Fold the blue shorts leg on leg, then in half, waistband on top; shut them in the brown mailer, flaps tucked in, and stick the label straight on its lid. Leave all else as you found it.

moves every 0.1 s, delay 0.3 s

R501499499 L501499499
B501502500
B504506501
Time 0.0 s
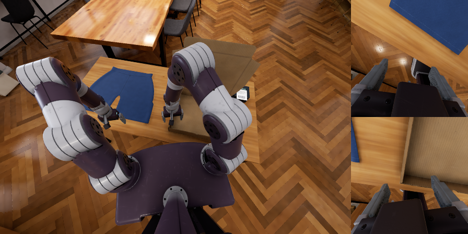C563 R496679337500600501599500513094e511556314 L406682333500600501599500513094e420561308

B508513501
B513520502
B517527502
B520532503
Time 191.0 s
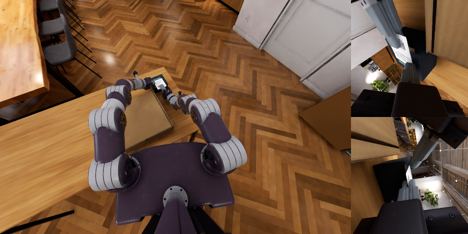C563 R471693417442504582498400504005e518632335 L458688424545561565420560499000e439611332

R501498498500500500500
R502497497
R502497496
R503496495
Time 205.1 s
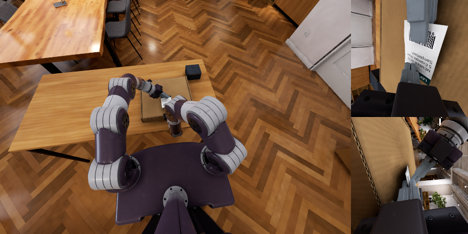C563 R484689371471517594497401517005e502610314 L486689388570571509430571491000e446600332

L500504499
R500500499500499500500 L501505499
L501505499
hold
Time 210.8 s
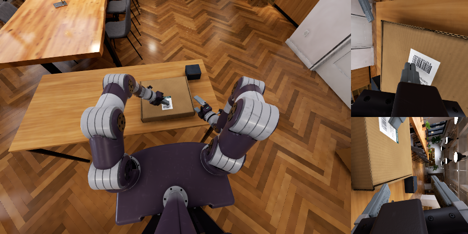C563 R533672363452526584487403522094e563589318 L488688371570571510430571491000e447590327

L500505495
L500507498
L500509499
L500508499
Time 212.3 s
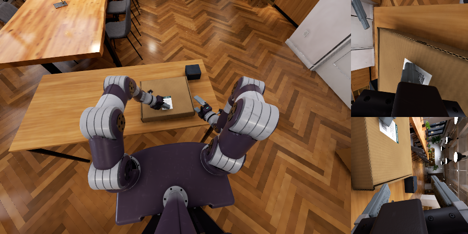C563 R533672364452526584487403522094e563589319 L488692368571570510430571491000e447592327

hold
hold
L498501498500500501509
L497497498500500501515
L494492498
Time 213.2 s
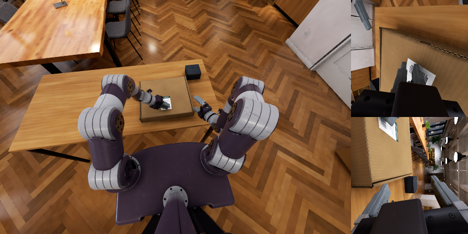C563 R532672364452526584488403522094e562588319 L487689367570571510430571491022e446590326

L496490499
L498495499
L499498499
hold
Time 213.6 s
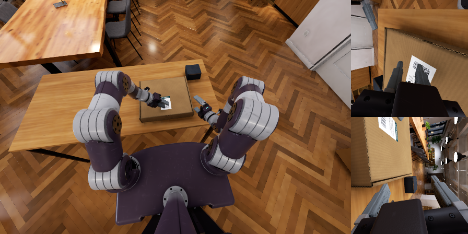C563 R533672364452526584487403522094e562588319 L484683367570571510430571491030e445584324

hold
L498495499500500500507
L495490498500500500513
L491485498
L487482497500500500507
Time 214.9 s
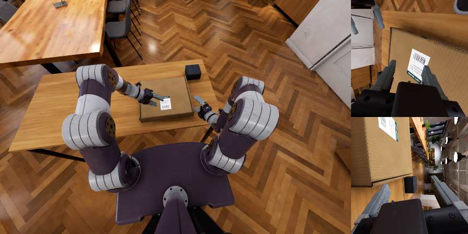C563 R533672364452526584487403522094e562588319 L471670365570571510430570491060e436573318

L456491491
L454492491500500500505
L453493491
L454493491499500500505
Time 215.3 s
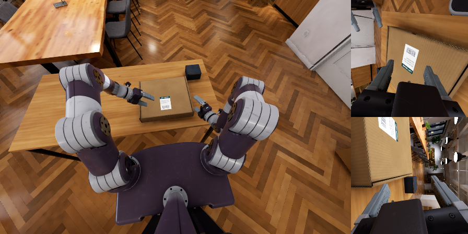C563 R533672364452526584487403522094e563588319 L455666362570570510430571491069e426571315

L455493491
L457494491500501501505
L460495492
L464496493500500500505
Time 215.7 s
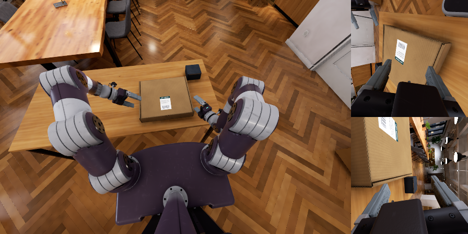C563 R533672364452526584487403522094e563588319 L437664360570570510430571490079e418571313

L470497494
L475497495500500500505
L482497496
L489498498
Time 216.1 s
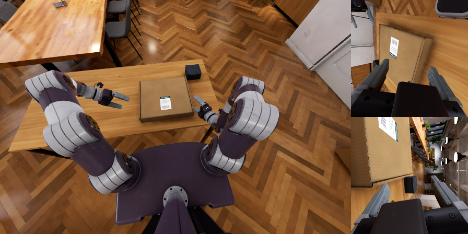C563 R533672364452526584487403522094e563588319 L418661356570570510430571491089e407574310

L495499498
hold
hold
hold
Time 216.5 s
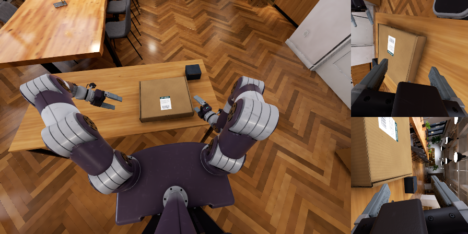C563 R533672364452526584487403522094e563588319 L411661355570570510430571491094e404576309

hold
R502498499
R504496499
R507492499
R509490498
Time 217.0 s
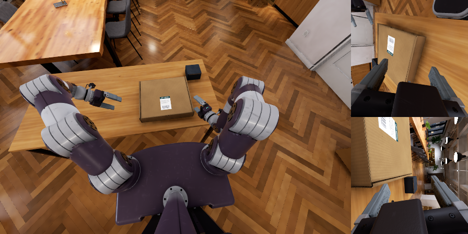C563 R533672364452526584487403522094e563588319 L411661355570571510430571491094e404576309

R511487499
R513485499
R514483499
R515483500
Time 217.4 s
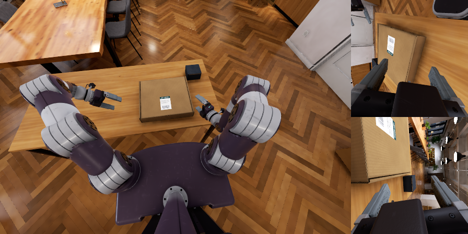C563 R536668363453526584487403522094e566584316 L411661355570571510430571491094e404576309

R516482500
R516482499
R515483499
R513485500
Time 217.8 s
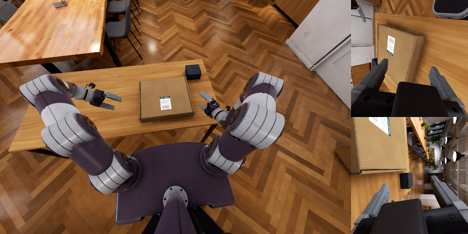C563 R543661363452526584487403523094e569577312 L411661355570571510430571491094e404576309

R512486500
R510488499
R507491499
R505494500
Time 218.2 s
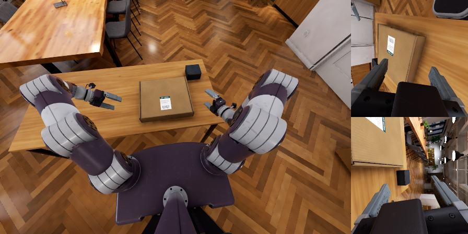C563 R548655363452526584487403523094e572571308 L411661355570571510430571491094e404576309

hold
R501499499
hold
hold
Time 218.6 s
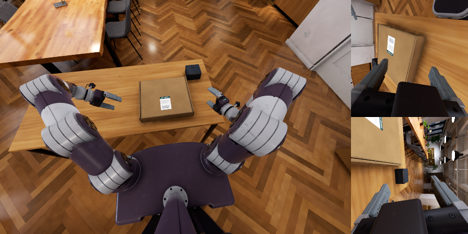C563 R550652364452526584487403522094e572569306 L411661355570571510430571491094e404576309

hold
hold
hold
R501499499
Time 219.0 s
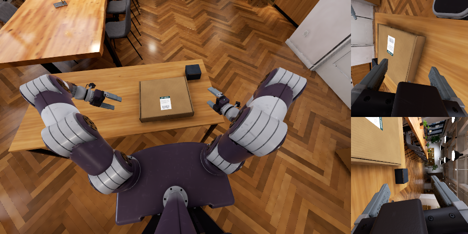C563 R550652363452526584487403522094e572569306 L411661355570571510430571491094e404576309

hold
hold
hold
hold
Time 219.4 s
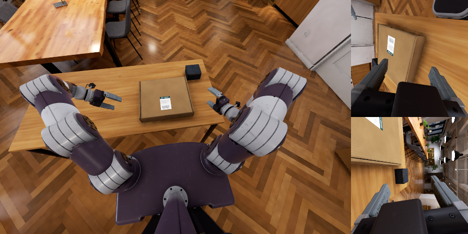C563 R551652363452526584487403522094e572569306 L411661355570571510430571491094e404576309

done
